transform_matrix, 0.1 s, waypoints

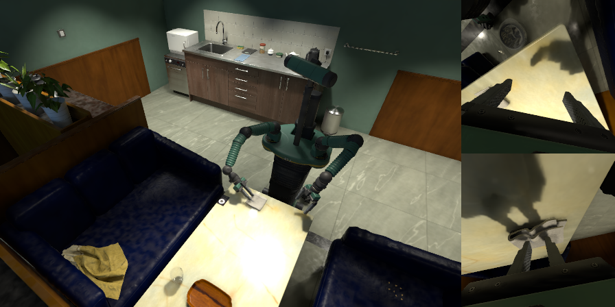R 606 -109 745, -1 77 -64, -100 -1 0, 30. L 555 237 827, 30 -30 -91, 71 70 0, 110. Base. Camera 1658 348 2131, -65 -39 -65, -52 85 0
right matrix: 0.008 -1.000 -0.009 0.606 -0.642 -0.012 0.766 -0.109 -0.766 -0.001 -0.643 0.745; gripper: 0.030
left matrix: -0.638 0.710 0.298 0.555 0.644 0.705 -0.298 0.237 -0.422 0.002 -0.907 0.827; gripper: 0.110
base: 0.000 0.000 0.000

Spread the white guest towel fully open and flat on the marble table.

right matrix: 0.009 -1.000 -0.007 0.600 -0.644 -0.011 0.765 -0.110 -0.765 -0.003 -0.644 0.757
left matrix: -0.634 0.715 0.294 0.554 0.651 0.699 -0.297 0.237 -0.418 0.003 -0.909 0.826
